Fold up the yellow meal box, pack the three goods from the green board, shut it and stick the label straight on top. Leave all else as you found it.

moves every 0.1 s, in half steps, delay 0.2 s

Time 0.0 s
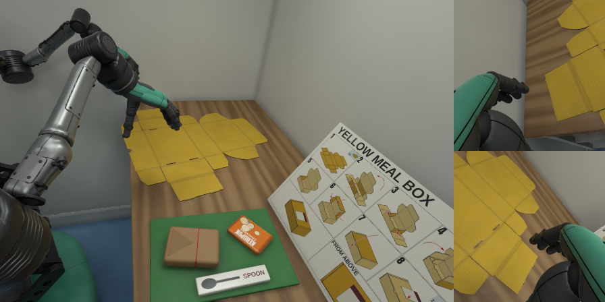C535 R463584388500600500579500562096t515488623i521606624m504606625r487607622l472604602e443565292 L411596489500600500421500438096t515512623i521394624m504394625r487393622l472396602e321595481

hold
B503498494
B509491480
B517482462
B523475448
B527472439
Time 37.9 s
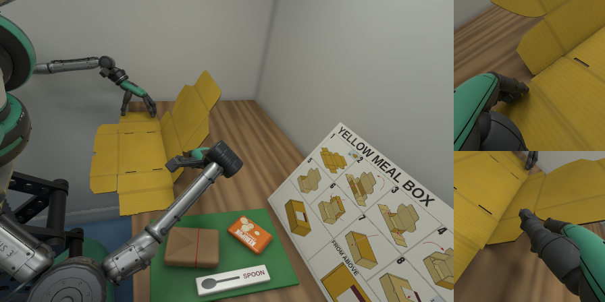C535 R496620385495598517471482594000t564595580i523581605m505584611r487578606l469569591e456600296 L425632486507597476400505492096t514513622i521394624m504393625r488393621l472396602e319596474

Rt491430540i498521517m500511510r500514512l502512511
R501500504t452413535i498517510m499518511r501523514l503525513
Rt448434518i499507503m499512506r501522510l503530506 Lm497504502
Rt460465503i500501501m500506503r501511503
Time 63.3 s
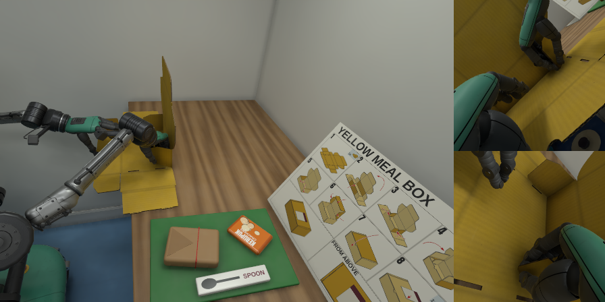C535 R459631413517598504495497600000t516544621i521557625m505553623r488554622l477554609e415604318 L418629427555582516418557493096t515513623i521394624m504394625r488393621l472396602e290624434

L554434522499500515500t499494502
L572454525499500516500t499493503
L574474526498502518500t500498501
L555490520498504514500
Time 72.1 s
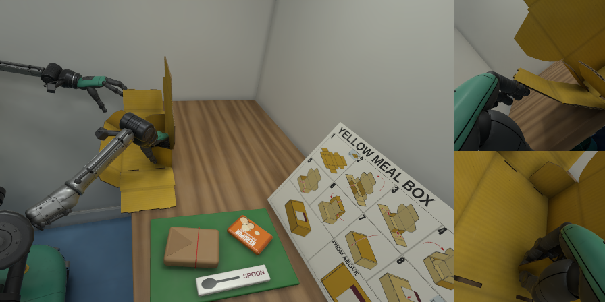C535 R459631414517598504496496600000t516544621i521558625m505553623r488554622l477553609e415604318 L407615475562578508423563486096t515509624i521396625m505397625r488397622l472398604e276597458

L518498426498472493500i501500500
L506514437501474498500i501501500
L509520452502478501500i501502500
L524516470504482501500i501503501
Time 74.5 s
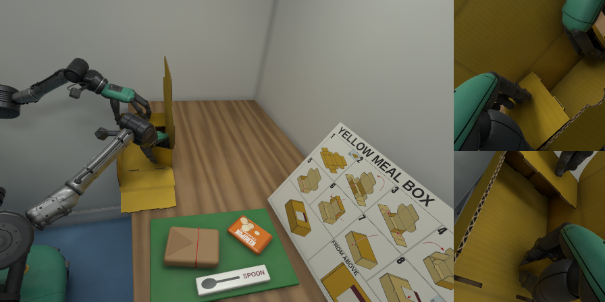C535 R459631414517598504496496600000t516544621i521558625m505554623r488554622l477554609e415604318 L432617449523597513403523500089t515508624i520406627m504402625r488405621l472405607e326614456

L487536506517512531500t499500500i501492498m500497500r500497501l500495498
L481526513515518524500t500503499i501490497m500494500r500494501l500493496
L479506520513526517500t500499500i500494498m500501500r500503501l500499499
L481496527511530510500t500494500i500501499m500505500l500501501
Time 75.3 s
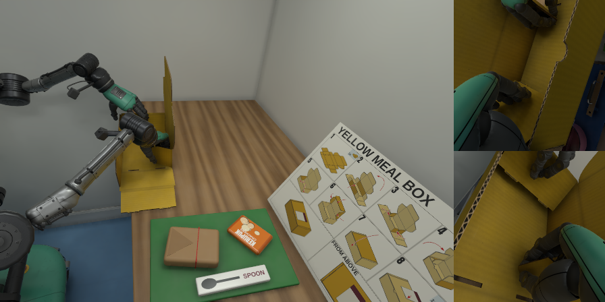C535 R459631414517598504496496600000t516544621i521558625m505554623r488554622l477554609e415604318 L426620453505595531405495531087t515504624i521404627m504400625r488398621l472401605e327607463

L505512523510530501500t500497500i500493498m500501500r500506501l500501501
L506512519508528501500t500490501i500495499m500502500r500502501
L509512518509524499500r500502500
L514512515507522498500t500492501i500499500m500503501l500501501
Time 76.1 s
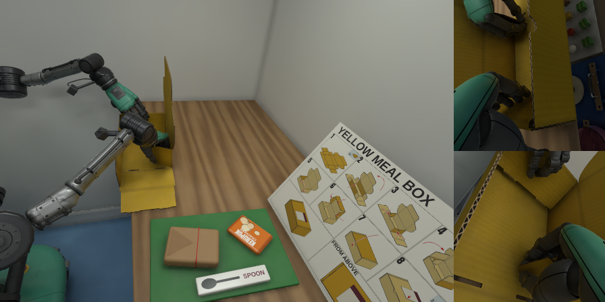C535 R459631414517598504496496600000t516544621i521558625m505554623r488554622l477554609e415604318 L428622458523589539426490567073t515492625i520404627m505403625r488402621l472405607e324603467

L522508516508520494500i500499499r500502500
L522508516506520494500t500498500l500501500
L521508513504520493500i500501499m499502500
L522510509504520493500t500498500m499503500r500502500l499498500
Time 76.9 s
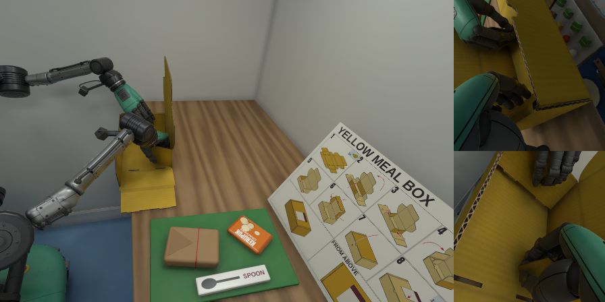C535 R459631414517598504496496600000t516544621i521558625m505554623r488554622l477554609e415604318 L437623461543583536448490585066t515487625i521404626m504408625r488406621l472408608e327603466

L523508505502518492500t500497500m500504500l500504501
L524512504502518492500t500496500i500504500m500504500r499502500l500503500
L525514500502516492500i500505500m500503500l500503500
L523520499503516490500t500497500i500505500m500503500l500502500
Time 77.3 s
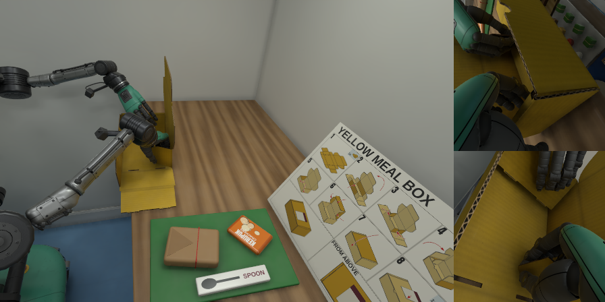C535 R459631414517598504496496600000t516544621i521558625m505554623r488554622l477554609e415604318 L440624461552579532458491590059t515484624i521408626m504412625r488408621l472412609e328603466

L523524501503516490500t500497500i500505500m500503500r500502500l500503500
L516522503498512493500t500497500m500503500
L510512508493504496500t500496500i500504500m500503500l500503500
L505506510489500496500i500504500m500503500r500502500
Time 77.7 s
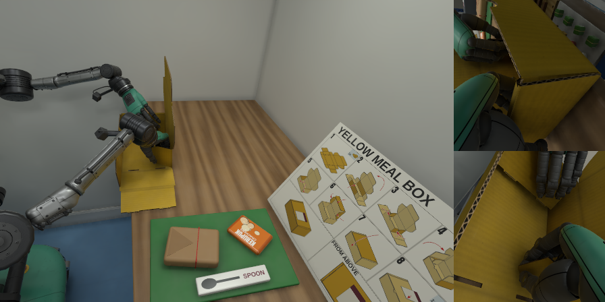C535 R459631414517598504496496600000t516544621i521558625m505554623r488554622l477554609e415604318 L445626460561574527469491595052t515481624i521412625m504416625r487410621l472415609e330605464

L503504511488500498500t500497499i500505500m500503500l500503500
L501504511488500498500t500497499i500506500m500503500
L501504511489500496500m500503500r500502500l500502500
L503504511489500496500t500498500l500502500
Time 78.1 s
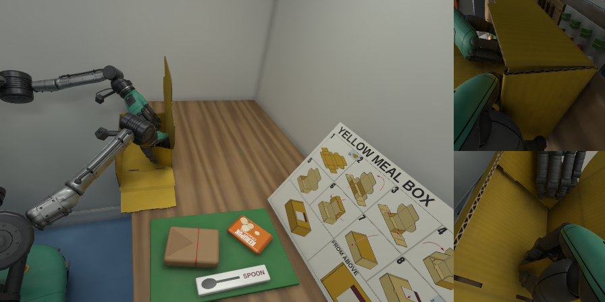C535 R459631414517598504496496600000t516544621i521558625m505554623r488554622l477554609e415604318 L445627461564574520471500596044t516476624i521414625m504420625r487412621l472419609e330606463

L503504511488500498500t500497500i500505500m500503499
L503504511488500498500t500496499m500504499r500502500l500502500
L503504509489498496500t500495499i500506499m500505499
L504504508490498497500t500495499i500506499r500502500l500502500
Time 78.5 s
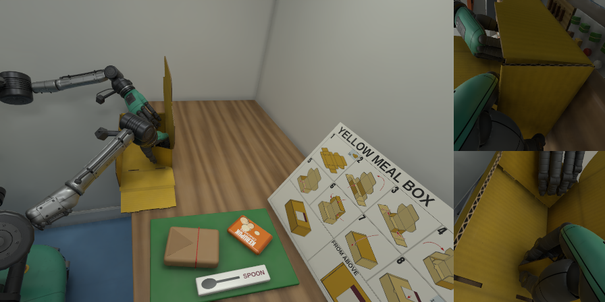C535 R459631414517598504496496600000t516544621i521558625m505554623r488554622l477554609e415604318 L445627462566574513471509595039t516473623i521417626m504421625r487414621l472422609e330607463

Lt500495499i500506499m500505499r500502500
L503504505t500494499i500506500m500506499l500502500
L503504505t500494499i500507500m500506499r500502500l500502500
Lt501494499i500507500m500506500r500502500l500503500
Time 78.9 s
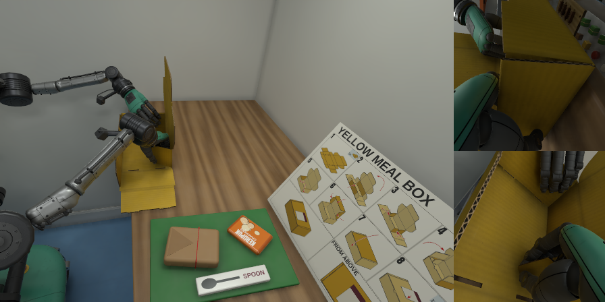C535 R459631414517598504496496600000t516544621i521558625m505554623r488554622l477554609e415604318 L445627463567573510471514595029t516467622i521422625m504424625r487417621l472424609e330608462

Lt501494498i500507499m500507499r500502500l500503500
Lt501493498i500508499m500507499r500502500l500503500
L503504505494500500500t501492497i500509498m500508498r500503500l500503500
L502504507484500497500t501491497i500509498
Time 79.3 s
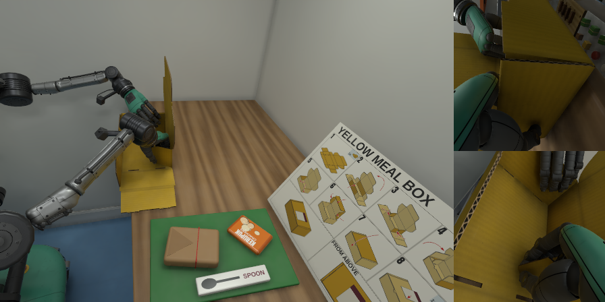C535 R459631414517598504496496600000t516544621i521558625m505554623r488554622l477554609e415604318 L445627463567573510471514595021t516462621i521425625m504426625r487419621l472427609e330608462

L504504508492500499500t501490496i499510498m500508498r500503500
L505504504508500502500t501489496r500503500
L504504501519500506500t502488496i499510498m500509498
L504504501523500507500t502487495i500511498r500503500
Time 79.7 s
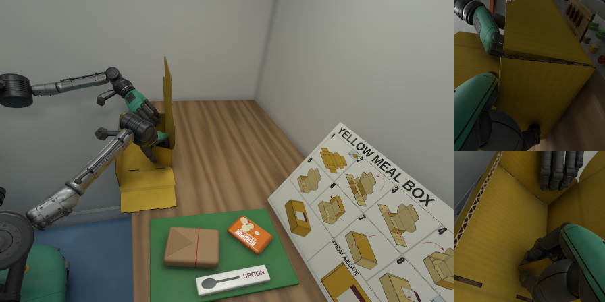C535 R459631414517598504496496600000t516544621i521558625m505554623r488554622l477554609e415604318 L445627463568573506471519594019t516461621i521427625m504427625r487422621l472429609e330608462

L504504501523500507500t502485494i500512498m500509497r500503500l500501500
L504506501523500507500t501484494i500513498r500503500
L505508504510500503500t501482493m500509498r500503500
L504508508492498499500t501481491i500514497r500503500l500501500
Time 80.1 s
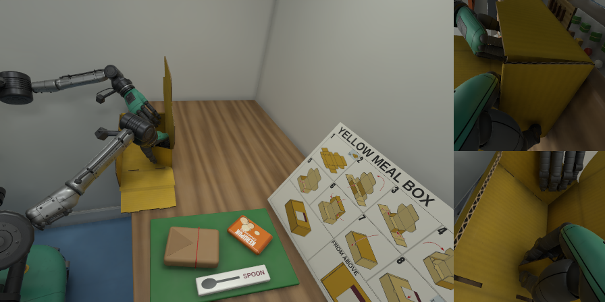C535 R459631414517598504496496600000t516544621i521558625m505554623r488554622l477554609e415604318 L445627462566574516471505596019t517462622i521427625m504429625r487425621l472430609e330606463

L503508509480498496500t500479491i500515497m501509498r500503500
L503508509477500495500t501479490m501510497r500503500
L504506508482500496500t501479490i500516497r500504499
L504506508t502477489i500517496m500513496l500501500
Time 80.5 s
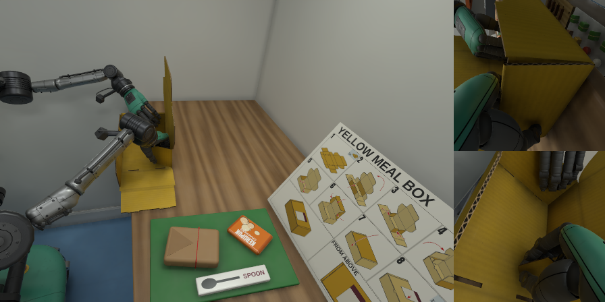C535 R459631414517598504496496600000t516544621i521558625m505554623r488554622l477554609e415604318 L445627463567573513471510595018t516461622i521427625m504429626r487429621l472431609e330607462

Lt502476488i500518495
hold
hold
hold
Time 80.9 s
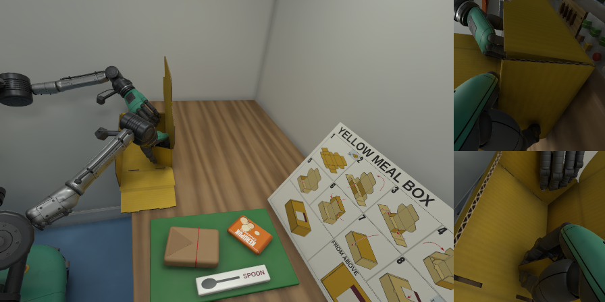C535 R459631414517598504496496600000t516544621i521558625m505554623r488554622l477554609e415604318 L445627463568573508472515595017t516460622i521428625m504429626r487430621l472432609e330608462

L504506506492498499500
L504506506486498498500
L504506506498500499500t503476488m501513496l501503500
L506504502513500504500
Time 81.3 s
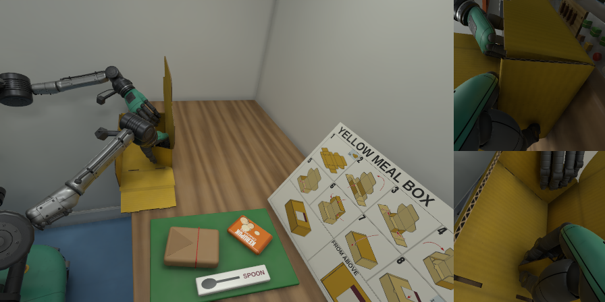C535 R459631414517598504496496600000t516544621i521558625m505554623r488554622l477554609e415604318 L445627463568573507471517594015t516460621i521429625m504430626r487430621l472431609e330608462

L504504501521500507500
L504506499521500507500
L504506499523498507500
L504508499519498506500
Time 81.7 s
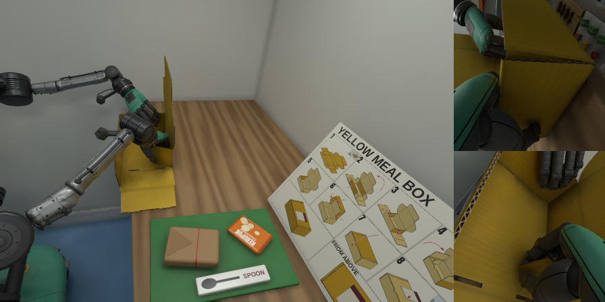C535 R459631414517598504496496600000t516544621i521558625m505554623r488554622l477554609e415604318 L445626463567573513472509595015t517460622i521430625m504431625r487431621l473434610e330607463

L503508503503500503500t501475487i499515496r500502500
L502508507485500499500
L504508508476500496500
L504508508477500495500m500510497r500502500
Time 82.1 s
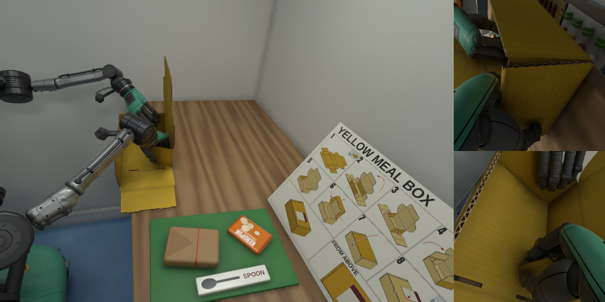C535 R459631414517598504496496600000t516544621i521558625m505554623r488554622l477554609e415604318 L445626463565573518471502596015t517461622i520430625m504432625r487433620l473434609e330606463

hold
L504506506494498500500
Li500513497r501505499l500502499
hold
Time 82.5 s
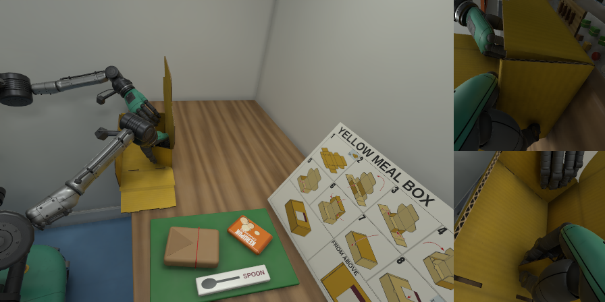C535 R459631414517598504496496600000t516544621i521558625m505554623r488554622l477554609e415604318 L445627463568573509472515595014t516460622i520431625m504431626r487432621l473433610e330608462

hold
L504506506492500499500
L504506506486500498500
L504506506496498499500
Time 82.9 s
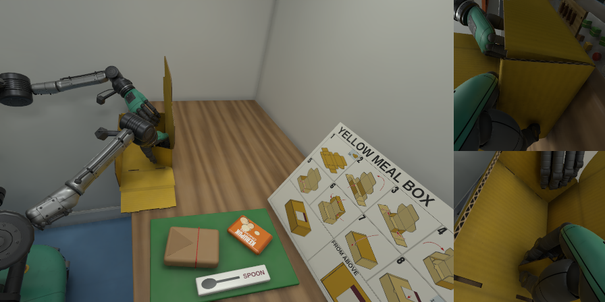C535 R459631414517598504496496600000t516544621i521558625m505554623r488554622l477554609e415604318 L445627463568573507472517594014t516460622i521431625m504431626r488431621l473432609e330608462

L506504502511498504500
L506504502521498507500
L506506500521500507500
L504506499521500507500t502474487i500514496m501512495
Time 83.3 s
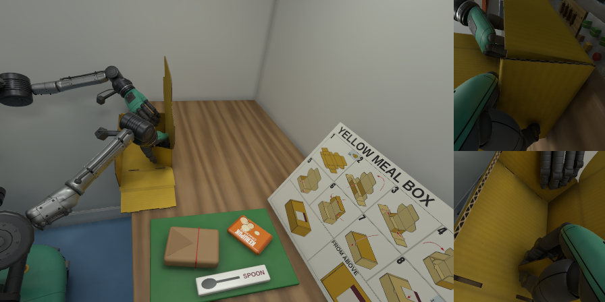C535 R459631414517598504496496600000t516544621i521558625m505554623r488554622l477554609e415604318 L445627463567574512471511595013t516460622i521431625m504432626r488432621l473434609e330607462

L504508499519498506500
L505508504504498501500
L504508506486500498500
L504508508476500496500
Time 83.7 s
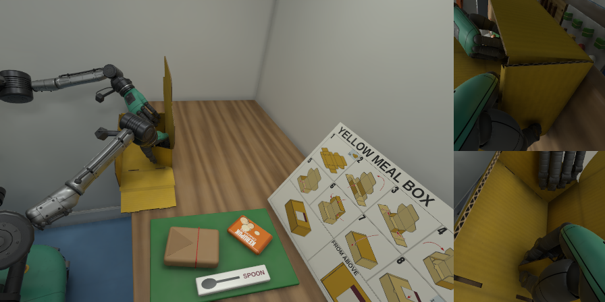C535 R459631414517598504496496600000t516544621i521558625m505554623r488554622l477554609e415604318 L445626463565573520471500596013t517460622i521431625m504433625r488435621l473435609e330606464

L502508507477500495500
L503508505484500497500
hold
L505506504
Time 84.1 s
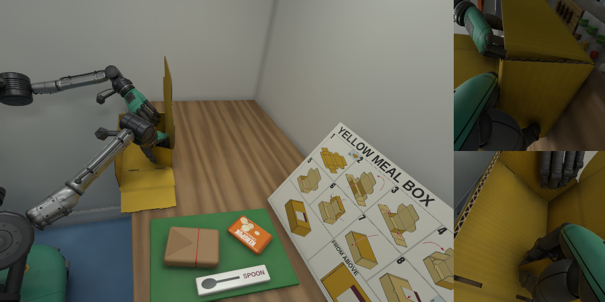C535 R459631414517598504496496600000t516544621i521558625m505554623r488554622l477554609e415604318 L445627463568573509472515595012t516459622i521433625m505432625r488432621l472433609e330608462

Li499511497m500511497r500505498
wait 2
L504506506490498499500e496500501
L504506506486498498500
L505506504496498499500
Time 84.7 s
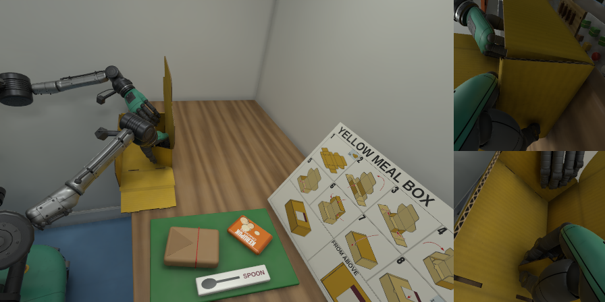C535 R459631414517598504496496600000t516544621i521558625m505554623r488554622l477554609e415604318 L445627463568573507472517594012t515459622i520433625m504432626r488432621l472432609e330607462

L506504502511500504500
L506504500519500506500
L506506500521500507500
L506506500522500505500
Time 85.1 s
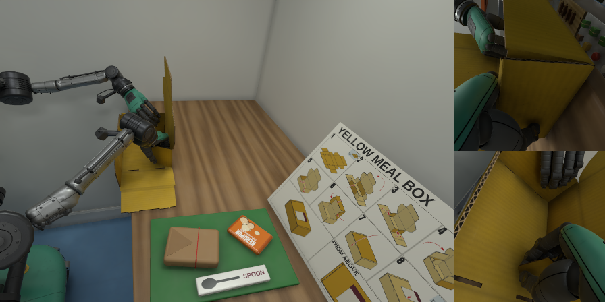C535 R459631414517598504496496600000t516544621i521558625m505554623r488554622l477554609e415604318 L445627463566574512471511595012t516459622i520432625m504433626r488433621l472433609e330606463

L506508500519498506500
L504508501503498503500
L503508505484500497500
L504508506475500494500
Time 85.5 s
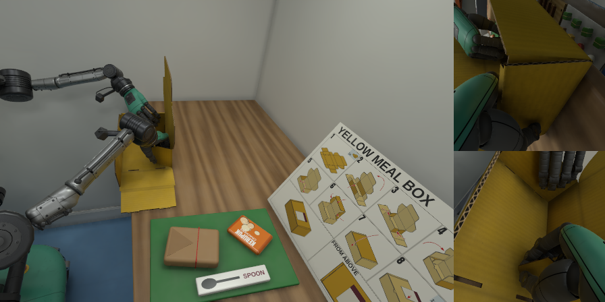C535 R459631414517598504496496600000t516544621i521558625m505554623r488554622l477554609e415604318 L445626463565574520471500596012t517459622i520432625m504433625r488435620l473435609e330605464

L504508506477500495500
L504506506484500497500t501474486i501512497m501511496r500503500
hold
hold
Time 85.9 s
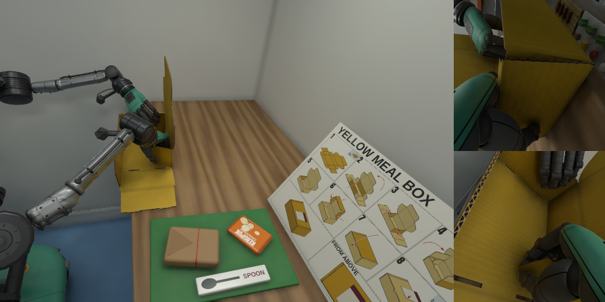C535 R459631414517598504496496600000t516544621i521558625m505554623r488554622l477554609e415604318 L445627463568573509472514595011t515459622i521433625m504433625r487433621l473433609e330607463

L505506504490498499500
L504506506486498498500i499511497m500511496r500505498
L505506504498500499500
L506506502511500504500
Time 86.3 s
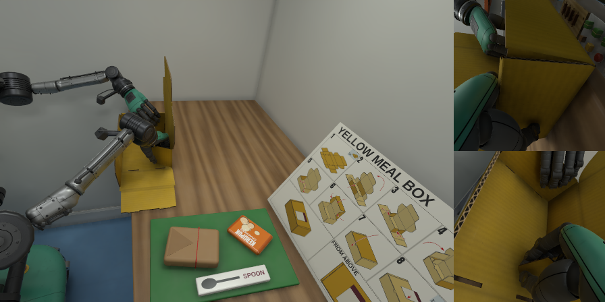C535 R459631414517598504496496600000t516544621i521558625m505554623r488554622l477554609e415604318 L445627463568573506471519594011t515459622i522434625m505433625r487432621l473432609e330607462

L506506500519500506500
L506506500521498507500
L507506498521498507500
L506508500519500506500
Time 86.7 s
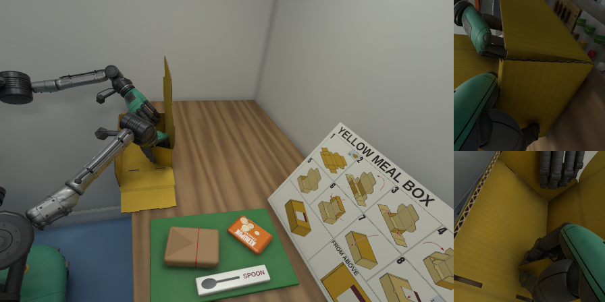C535 R459631414517598504496496600000t516544621i521558625m505554623r488554622l477554609e415604318 L445627463566574515471507595011t516459622i521433625m504433625r487434620l473434609e330606464

L504508501504500501500
L503508503486500498500
L504508506477500495500
L504508506475500494500
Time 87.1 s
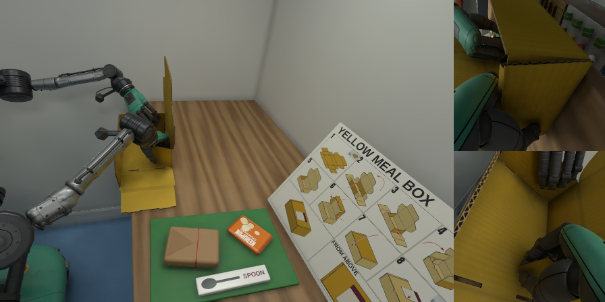C535 R459631414517598504496496600000t516544621i521558625m505554623r488554622l477554609e415604318 L445626463566574517471504596011t516459622i521433625m504434625r487435620l473435609e329605464

L504506506
L505506504494500500500
hold
hold
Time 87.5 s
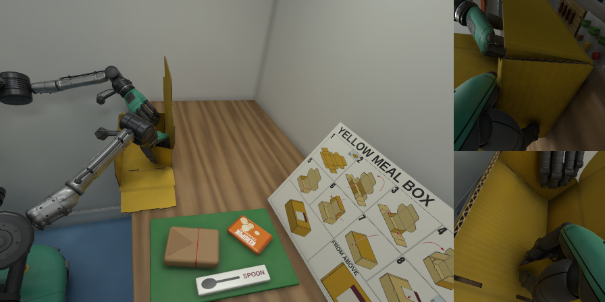C535 R459631414517598504496496600000t516544621i521558625m505554623r488554622l477554609e415604318 L445627463567573509472515595010t515459622i521434625m504434625r487433620l473433609e330607463

Lt501486494i500505499m500505498r500502500l500501500
Lt501500500i500501500m500501500r500501500l500500501
Lt500501500i500499500m500499500r500499500l500499500
Lt500501500i500498500m500498500r500498500l500498500
Lt500501500i500498500m500498500r500497500l500498499
Lt500502500i500498500m500498500l500497500
Lr500499500l500499500
Li500501500m500501500r500502500
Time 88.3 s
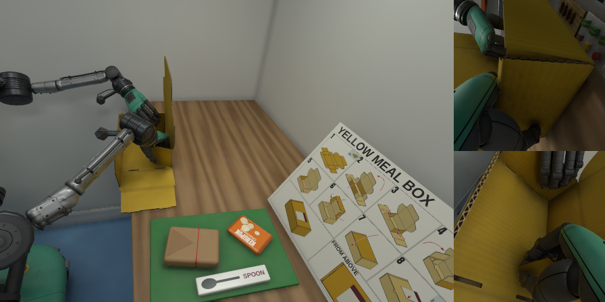C535 R459631414517598504496496600000t516544621i521558625m505554623r488554622l477554609e415604318 L445627463567573509471515595017t515463622i521431625m504430625r487430621l473429609e330607463

L504504501501500503500t500507501m500502500
L506504500508500509500t500509502i500502500
L507504498513500513500t500508502r500501501
L508502496515500513500t500505501
L506502496517502514500
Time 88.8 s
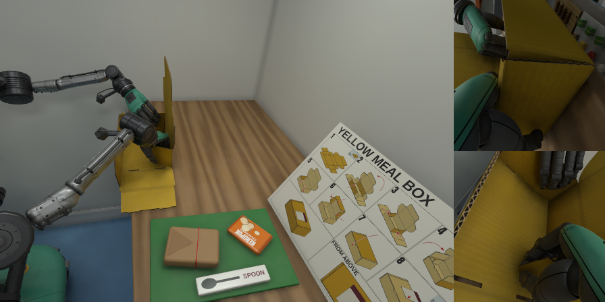C535 R459631414517598504496496600000t516544621i521558625m505554623r488554622l477554609e415604318 L445627463565575512471510595023t515470623i521432625m504432625r487432621l473430609e330606463

L506502496517502514500t500502500
L504504499510500509500t500496500i500504500m500505500r500506500l500505500
L503504503497500503500t500496500
L504502506488500498500i500504500m500505500r501506500l500505500
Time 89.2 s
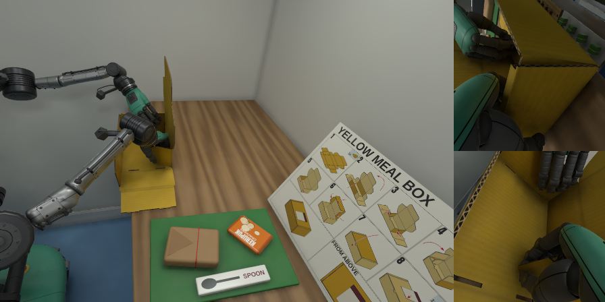C535 R459631414517598504496496600000t516544621i521558625m505554623r488554622l477554609e415604318 L445627462558579520471496596026t515473624i521433625m504432625r487432622l473430609e333603465

L504504508486500498500t500497500i500499500m500505500r501506500l500505500
L504504508487500496500t500497500m500501499r500506500
L504504508485500495500t500497500m500500499r500501499l500504500
L503506509485498495500t500497500r500500499l500505500
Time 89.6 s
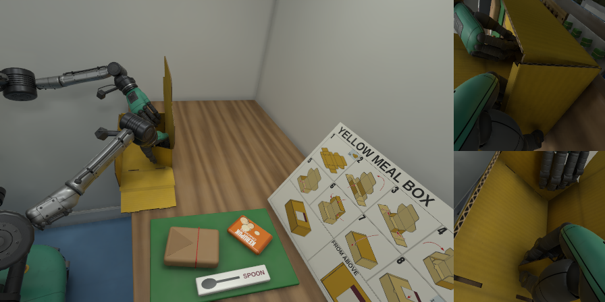C535 R459631414517598504496496600000t516544621i521558625m505554623r488554622l477554609e415604318 L445626462559580514471505596017t515468624i521435625m504438626r487439623l473438609e333604464

L503506509486498498500t500497500
L503504509486500498500t500496500l500499500
L503504511485500495500t501489497i500505499m500503499r500504499l500500499
L503506511489498496500t502477490i500512496m500507497r501505498
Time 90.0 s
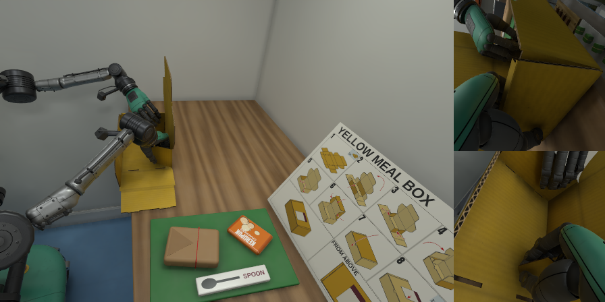C535 R459631414517598504496496600000t516544621i521558625m505554623r488554622l477554609e415604318 L445627462561579507471514595015t515466624i521435625m504437625r487437622l473438610e333605463

Lt504469484i499517494m500510496r501508497l500505499
Li499514495l500505499
Lt504471486i499514495m500511496
Ll500506499
